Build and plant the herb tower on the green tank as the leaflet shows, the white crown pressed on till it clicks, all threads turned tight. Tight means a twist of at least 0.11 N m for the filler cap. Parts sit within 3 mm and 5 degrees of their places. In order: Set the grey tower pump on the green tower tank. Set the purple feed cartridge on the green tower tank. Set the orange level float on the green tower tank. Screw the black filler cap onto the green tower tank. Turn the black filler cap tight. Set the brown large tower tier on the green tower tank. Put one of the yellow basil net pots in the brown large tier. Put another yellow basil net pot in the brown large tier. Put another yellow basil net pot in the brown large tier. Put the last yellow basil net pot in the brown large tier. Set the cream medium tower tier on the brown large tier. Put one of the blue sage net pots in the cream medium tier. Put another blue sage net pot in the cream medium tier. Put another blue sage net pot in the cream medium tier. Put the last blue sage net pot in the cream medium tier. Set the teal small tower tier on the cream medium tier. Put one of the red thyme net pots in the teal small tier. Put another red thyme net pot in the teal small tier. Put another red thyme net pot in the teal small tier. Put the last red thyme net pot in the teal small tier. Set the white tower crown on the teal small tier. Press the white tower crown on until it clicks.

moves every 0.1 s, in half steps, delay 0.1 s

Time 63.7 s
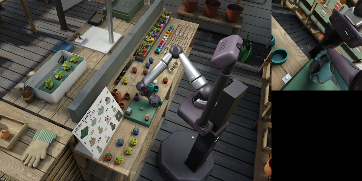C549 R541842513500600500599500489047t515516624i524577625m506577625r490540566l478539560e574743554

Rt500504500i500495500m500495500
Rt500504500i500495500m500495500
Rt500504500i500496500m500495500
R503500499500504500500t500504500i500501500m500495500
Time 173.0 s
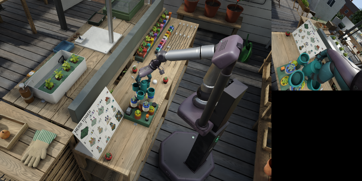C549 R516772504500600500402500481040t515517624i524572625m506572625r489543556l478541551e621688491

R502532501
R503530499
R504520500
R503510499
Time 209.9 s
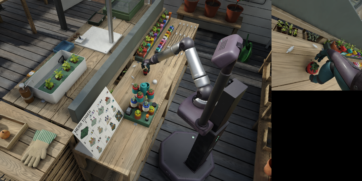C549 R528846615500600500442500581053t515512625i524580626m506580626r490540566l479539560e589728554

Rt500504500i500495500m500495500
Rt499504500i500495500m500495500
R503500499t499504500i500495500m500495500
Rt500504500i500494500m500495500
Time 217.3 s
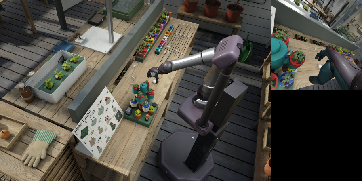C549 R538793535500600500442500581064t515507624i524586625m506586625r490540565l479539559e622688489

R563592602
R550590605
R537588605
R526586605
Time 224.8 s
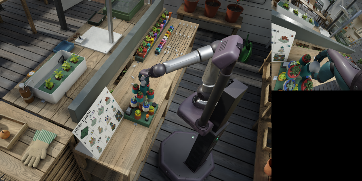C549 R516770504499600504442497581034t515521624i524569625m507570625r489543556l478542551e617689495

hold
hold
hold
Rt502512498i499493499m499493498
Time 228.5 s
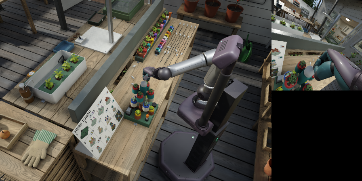C549 R517761504481597515458478588000t524547582i517550625m506544579r490540571l477538564e624688486

Rt497497498r500500495l501501495
R503506499t498498499i500499500
R503512499m500500499
R503520499
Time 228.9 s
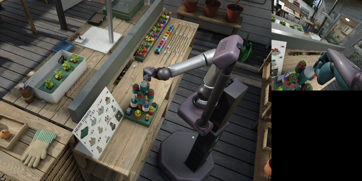C549 R517762504481597515458478588000t521544581i517547624m507543575r490540566l477539559e624688487

R502522501
R502524501
R502524501
R502524501
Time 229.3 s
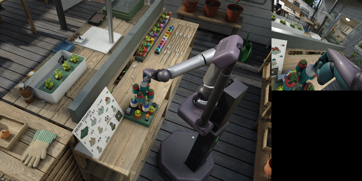C549 R517766504481597515458478588000t521544581i517548625m506543575r490540566l478539559e622688489

R502522501
R502526501
R502530501
Ri500498499
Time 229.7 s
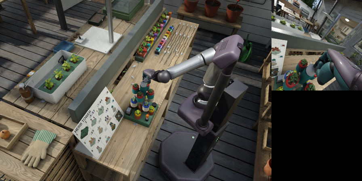C549 R517766504479596516458476588000t521544581i517550625m506543575r490540566l478539559e621688491

Ri501497499
R504520502i501496499
R502508501i500498499
R502498501i500496499
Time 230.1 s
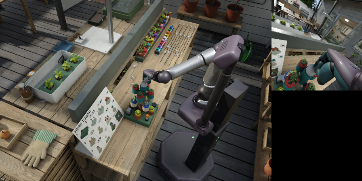C549 R517766504479596516458476588000t521544581i517550625m506543575r490540566l478539559e621688490

R502486501i501495499
R504470502
R504456502
R504462502i500501500
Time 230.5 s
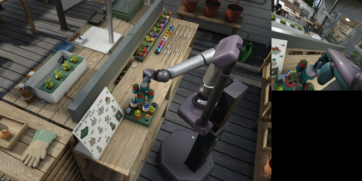C549 R517763504481597515458478588000t521544581i518545624m506543575r490540566l478539559e623688488

R504476502
hold
hold
hold
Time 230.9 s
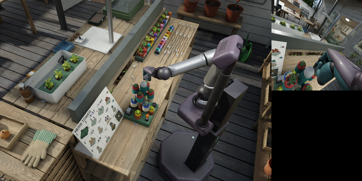C549 R517760504481597515458478588000t521543581i518545623m506543575r490540566l478539559e625688486

hold
R516490499497500496500
R532480497494500493500e536506451
R557460496489500486500e562510429
R577446492485500480500e574514435
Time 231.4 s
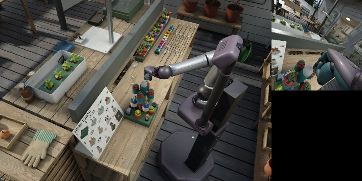C549 R521758504484598513457481588000t521543581i518545623m506543575r490540566l478539559e629689480

R589436489481498478500e577516458
R592434488480498477500e570516482
R579444491483498479500e555512499
R560458495486498482500e537506511
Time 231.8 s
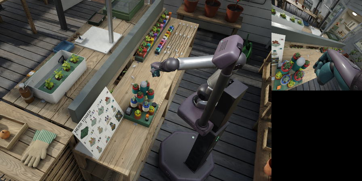C549 R535748502495600503455495589000t521543581i518545623m506543575r490540566l478539559e641692475

R537476497e519502511
hold
hold
hold
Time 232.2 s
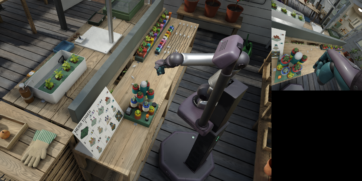C549 R539745501500600500455500589000t521543581i518545623m506543575r490540566l478539559e643692476

hold
Rt500501500i499505502
Rt500501507i498513504m500500504r500500501
Rt498494527i498529505m499502520r500498513l501498506
Rt496470542i501543503m498522541r499510539l501500527
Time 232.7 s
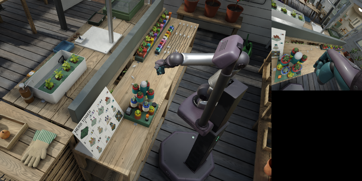C549 R539745501500600500455500589000t521544590i516557627m506543581r490539569l478539560e643692476

Rt495447534i503548497m498555544r497547554l497525546
Rt496451516i505535496m499553529r498565541l491557539
Rt498471501i503519496m500541509r499549517l492562516
Rt499489498m500518500r500523500l497543496
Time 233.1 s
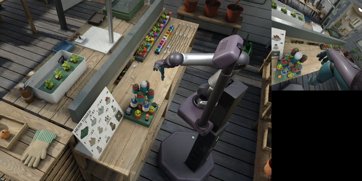C549 R539745501500600500455500589094t515492624i520604625m504598626r488596624l471587609e643692476

Rr500511498l501517494
Rl502506497
Rm500501500
hold
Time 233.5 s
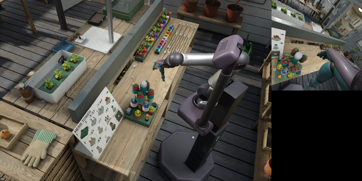C549 R539745501500600500455500589096t515488623i521604625m504606625r488606622l472605602e643692476

hold
hold
hold
hold
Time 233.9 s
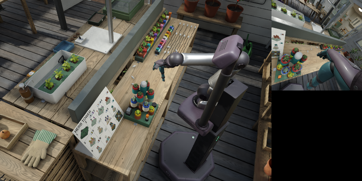C549 R539745501500600500455500589096t515488623i521604625m504606625r488606622l472604602e643692476

hold
hold
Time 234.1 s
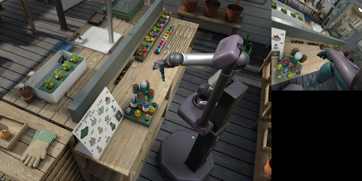C549 R539745501500600500455500589096t515488623i521604625m504606625r488606622l472604602e643692476

hold
hold
hold
hold
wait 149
done
